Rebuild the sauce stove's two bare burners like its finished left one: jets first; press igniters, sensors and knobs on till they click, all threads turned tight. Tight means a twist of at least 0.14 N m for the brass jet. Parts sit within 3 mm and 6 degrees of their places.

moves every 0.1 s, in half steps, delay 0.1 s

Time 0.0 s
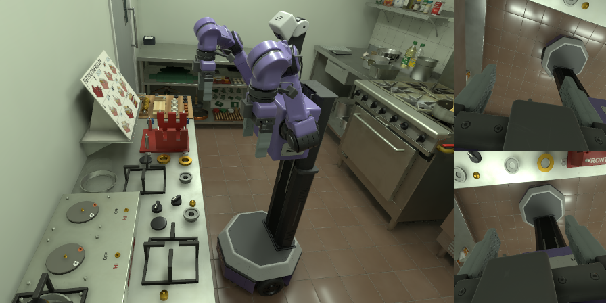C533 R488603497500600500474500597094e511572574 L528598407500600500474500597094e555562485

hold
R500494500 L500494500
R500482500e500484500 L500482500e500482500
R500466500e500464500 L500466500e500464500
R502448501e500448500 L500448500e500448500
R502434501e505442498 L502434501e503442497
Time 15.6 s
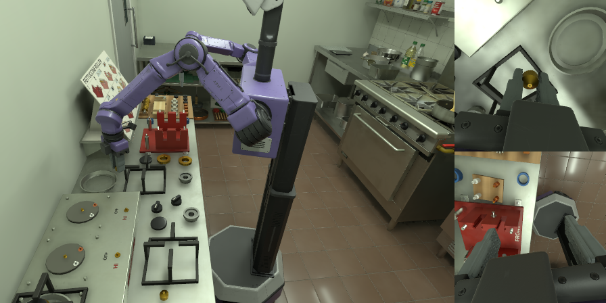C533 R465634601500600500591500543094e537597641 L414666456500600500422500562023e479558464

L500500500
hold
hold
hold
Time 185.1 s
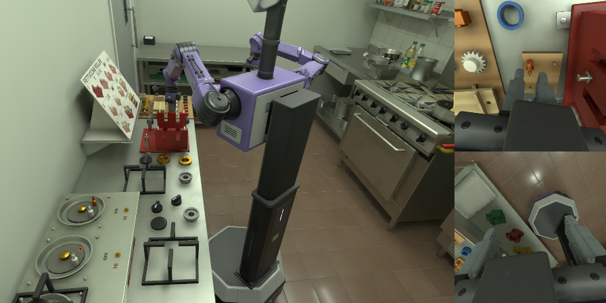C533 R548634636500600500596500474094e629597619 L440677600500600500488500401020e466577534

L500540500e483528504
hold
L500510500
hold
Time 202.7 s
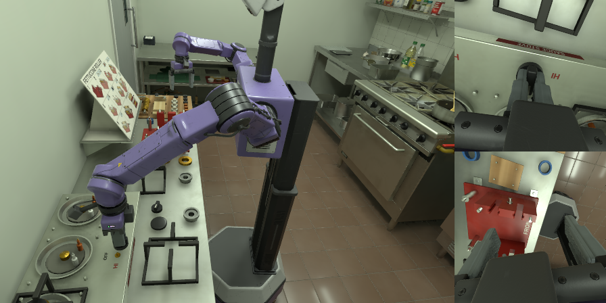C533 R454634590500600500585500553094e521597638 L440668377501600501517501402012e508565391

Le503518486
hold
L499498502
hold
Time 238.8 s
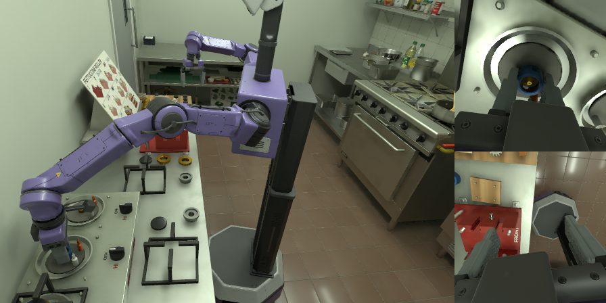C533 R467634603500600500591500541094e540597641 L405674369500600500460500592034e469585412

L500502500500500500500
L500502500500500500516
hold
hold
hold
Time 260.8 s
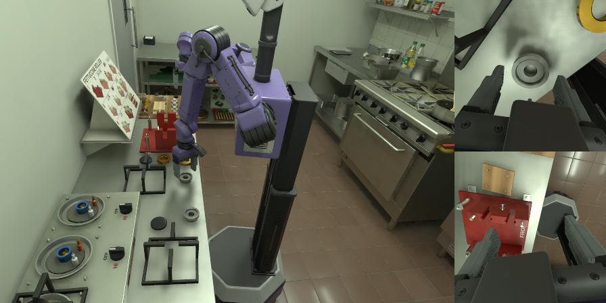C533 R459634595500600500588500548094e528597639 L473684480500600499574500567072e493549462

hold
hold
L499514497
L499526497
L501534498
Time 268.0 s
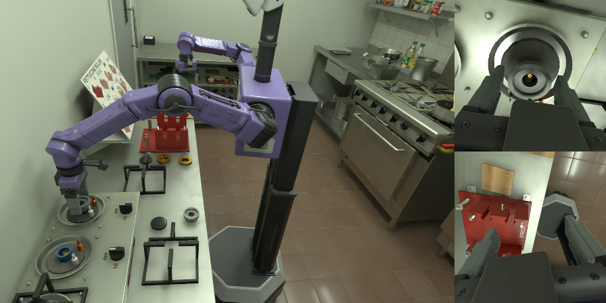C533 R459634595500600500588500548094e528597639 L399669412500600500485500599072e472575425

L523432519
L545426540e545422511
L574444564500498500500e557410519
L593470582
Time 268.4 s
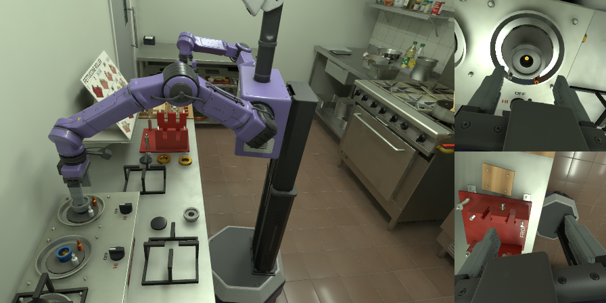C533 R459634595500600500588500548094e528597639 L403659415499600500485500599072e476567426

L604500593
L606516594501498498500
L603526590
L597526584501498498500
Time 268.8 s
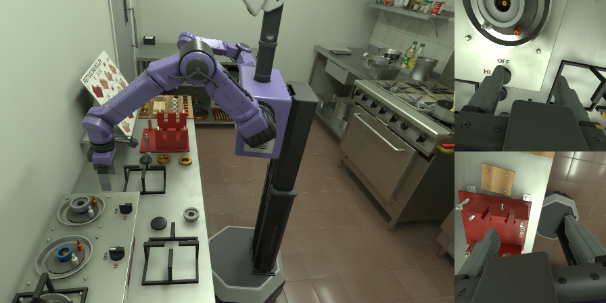C533 R459634595500600500588500548094e528597639 L419658430499600500484500599072e486554431

L581522569
L560516551
L535510531
hold
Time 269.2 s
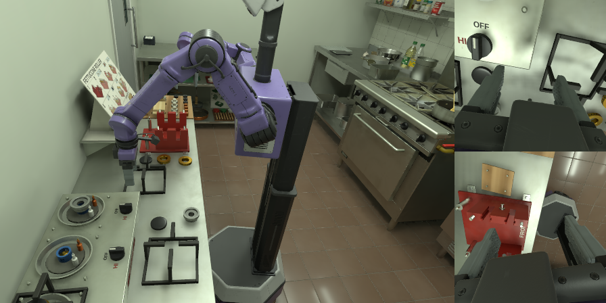C533 R459634595500600500588500548094e528597639 L432661441499600500483500599072e492548438

hold
hold
hold
hold
B500500504
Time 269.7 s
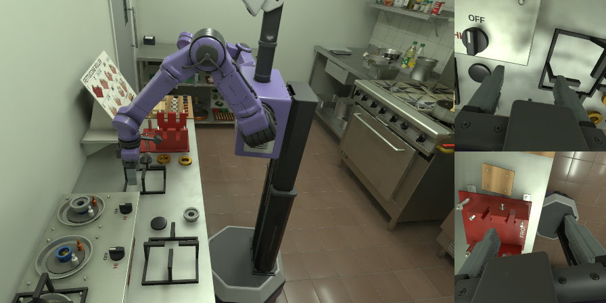C533 R459634595500600500588500548094e528597639 L433662442500600500483500599072e492547439

B500500515
B500500532
L501502496 B500500548
R498498495 L500502494500498500500 B500500561
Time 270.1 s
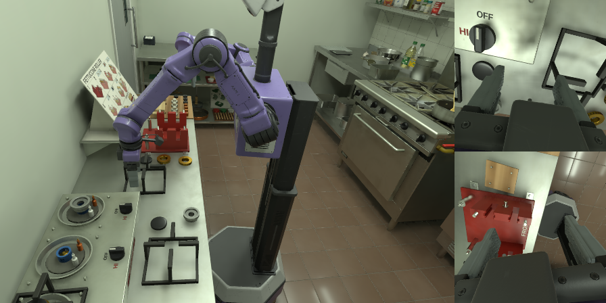C533 R454635590500600499585500553094e518597637 L437662436500600500477500597072e498547434

B500500570
R500500496 L501500496 B500500574
R501500498 B500500574
B500500569
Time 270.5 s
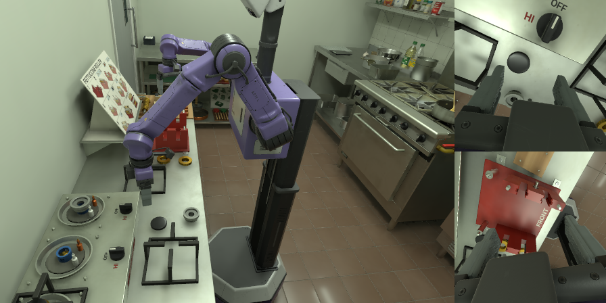C533 R441634571500600500574500567094e498596630 L451662416500600500460500592072e509547427

B500500561
B500500548
L499500502 B500500533
R500500504 L499498504 B500500516
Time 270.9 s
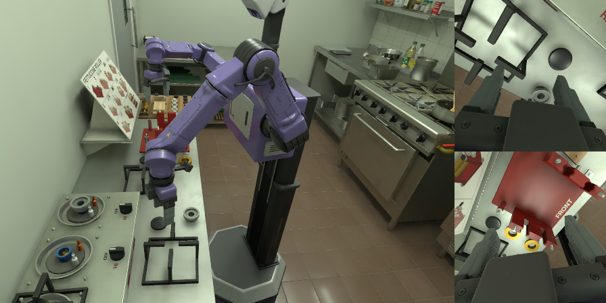C533 R431634548500600500560500580094e475596616 L470662398500600500444500583072e526547419

L496498505
hold
hold
hold
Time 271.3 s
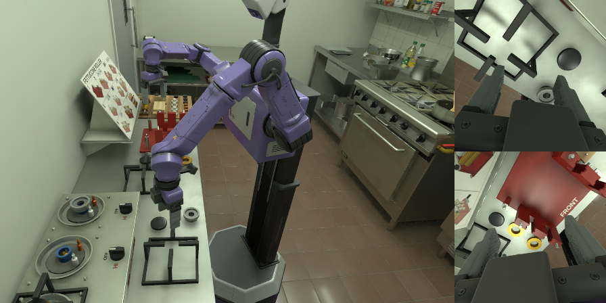C533 R430634546500600500559500581094e474597616 L471662397500600500442500582072e526547419

hold
L507510515
L516520536500498500500
L529534564500496500500
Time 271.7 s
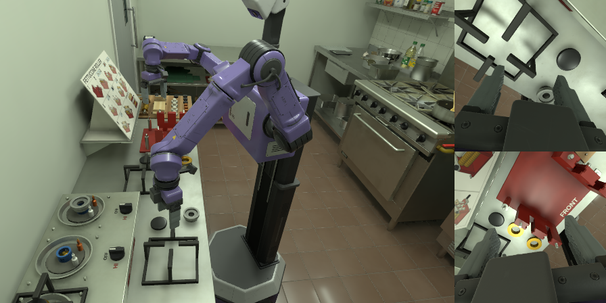C533 R430634546500600500559500581094e474597616 L472662398500600500442500582072e526547420

L537544583500494500500
L544554598500494500500
L549562602500494500500
L548566599500494500500
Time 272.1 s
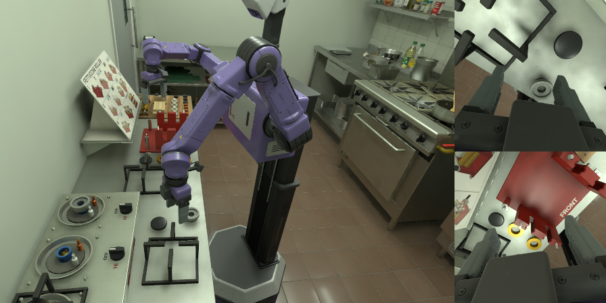C533 R430634547500600500559500581094e474597616 L477669409500600500440500580072e524546426

L543566591502494501500
L531558570
L521548546
L510530523
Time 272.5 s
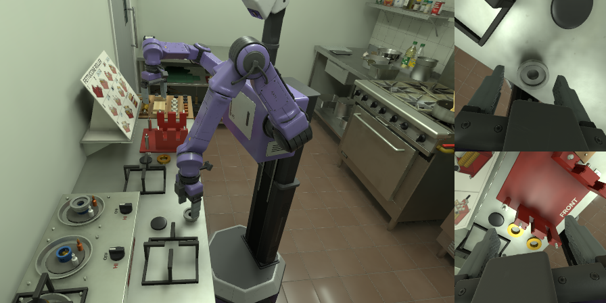C533 R430634547500600500559500581094e474597616 L484680425500600500437500578072e519549433

hold
L502504501500500500500
hold
hold
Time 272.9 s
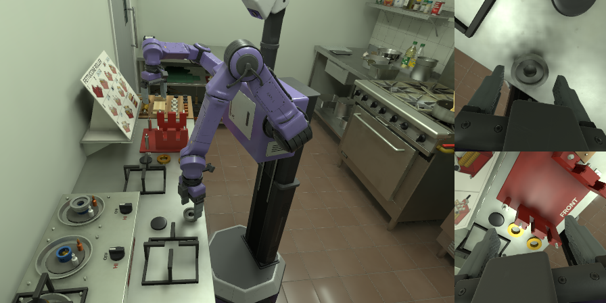C533 R430634546500600500559500581094e474597616 L485683428500600500437500578072e516550434

hold
L500512500
L499526502
L501536503
L500534500
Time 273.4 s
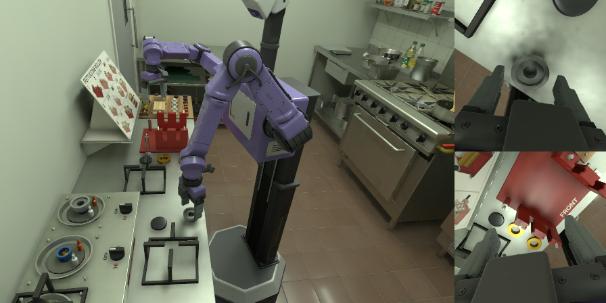C533 R430634547500600500559500581094e474597616 L485685428500600500437500578072e515552434

L500524500
hold
hold
hold
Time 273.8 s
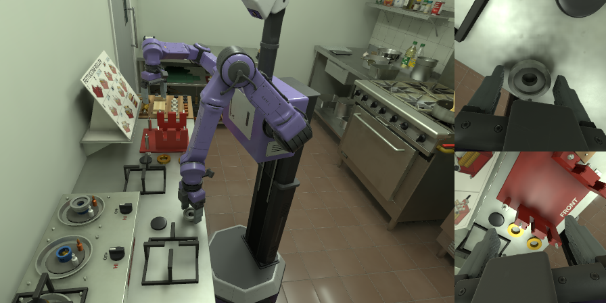C533 R430634546500600500559500581094e474597616 L485690428500600500437500578072e511555433

L502500501500500500460
L502500501501500498460
L500500500501500498460
L500500500500500500490
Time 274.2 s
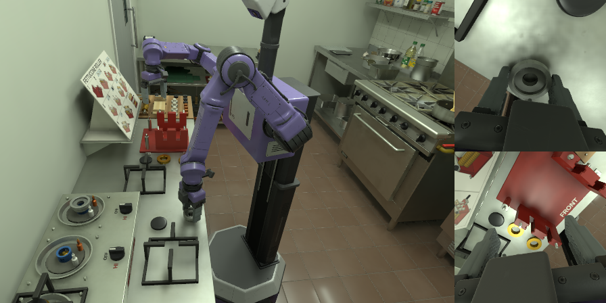C533 R430634547500600500559500581094e474597616 L485690428500600500437500578057e511555433

L500500500500500500490
L501500498500500500490
hold
hold
hold
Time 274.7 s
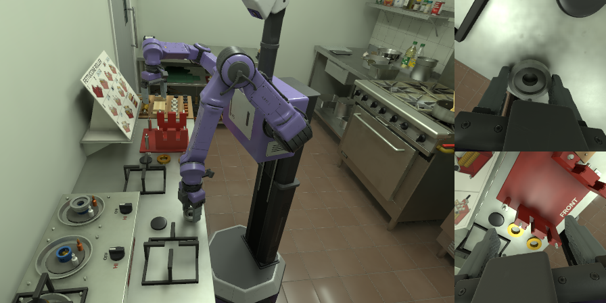C533 R430634547500600500559500581094e474597616 L485690428501600500437500578057e511555433

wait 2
L501480496
L502458488
L506436462
L513428432500498500500
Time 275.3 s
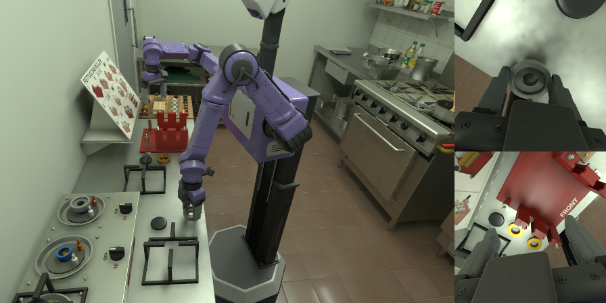C533 R430634547500600500559500581094e474597616 L486684426500600500437500578057e515551433

L520430403500496500500
L522436384
L524442374500496500500
L525448373498496499500
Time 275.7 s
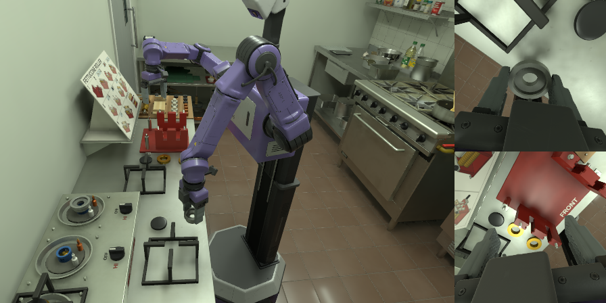C533 R430634547500600500559500581094e474597616 L488674411500600501436500577057e524546426

L526450371498496499500
L526452371498496499500
L524452368
L524456368498496499500
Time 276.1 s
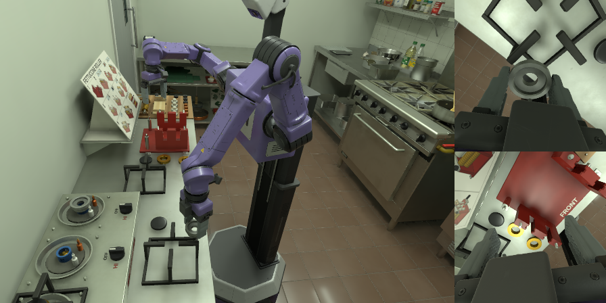C533 R430634547500600500559500581094e474597616 L492666390500600501434499575057e534544417

L524462370498496499500
L522470380498496499500
L519486405
L514500430
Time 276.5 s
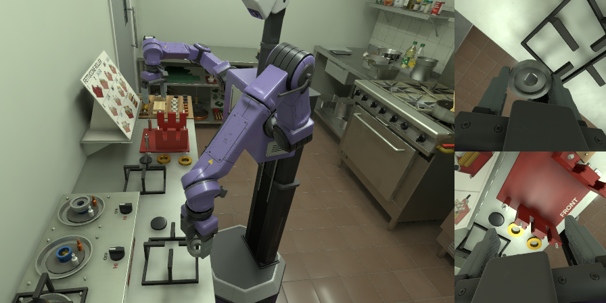C533 R430634546500600500559500581094e474597616 L496660369500600501433500574057e541545408

L508508462
hold
L501502496
hold
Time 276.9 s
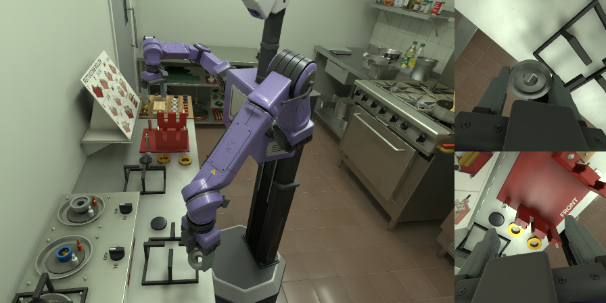C533 R430634546500600500559500581094e474597616 L497661362500600500432500574057e541548404

hold
hold
B500500497
B500500488
B500500474
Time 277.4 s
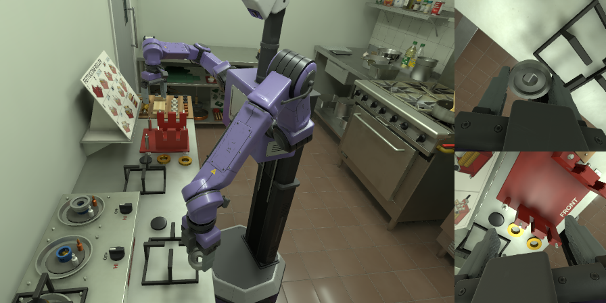C533 R430634547500600500559500581094e474597616 L497661362500600500433500574057e541548404

L497498501 B500500458
R500500504 L497498503 B500500446
L496498505 B500500436
R500500504 B500500429
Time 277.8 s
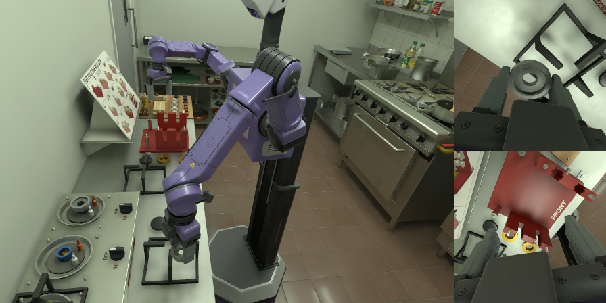C533 R435634559500600500567500574094e486597624 L482661369500600500441500580057e531548406

B500500423
L500498500 B500500420
R502500501 B500500420
R502500501 B500500423
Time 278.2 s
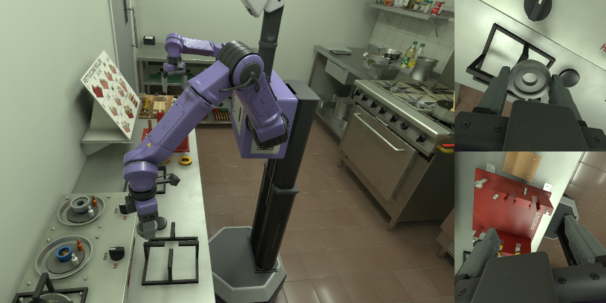C533 R449634583500600500581500558094e513597635 L455661388500600500459500591057e510548413

L500500500 B500500429
B500500438
B500500448
B500500460
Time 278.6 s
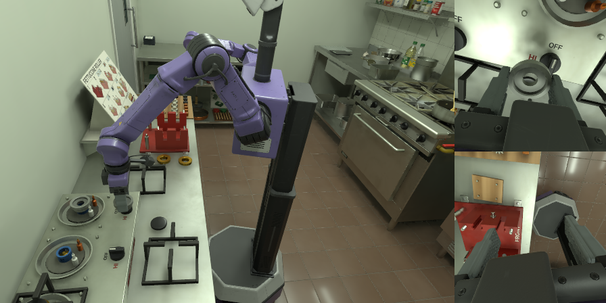C533 R467634603500600500592500540094e541597641 L433661410500600500478500598057e492548424

R499500497 L501500496 B500500474
B500500488
R497500497 L504500495
hold
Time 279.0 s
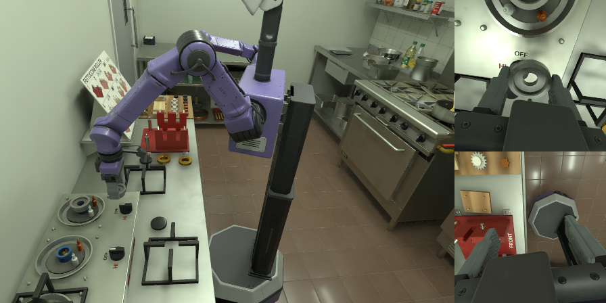C533 R476635610500600500595500532094e552597642 L425661421500600500487500599057e485548430

hold
hold
hold
L494494483
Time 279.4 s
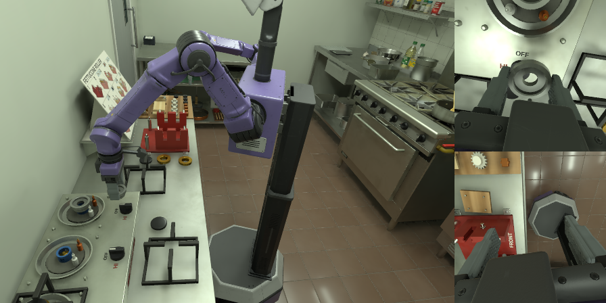C533 R476634610500600500595500533094e552597642 L426661420500600500487500599057e485548429

L485488460
L474478428
L463472405500498500500
L458466386
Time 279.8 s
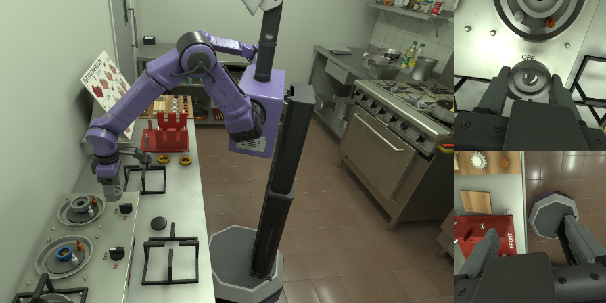C533 R475634610500600500595500533094e552597642 L423659413500600500487500599057e485550425

L454464378
L454464373
L454470373499498502500
L452484373
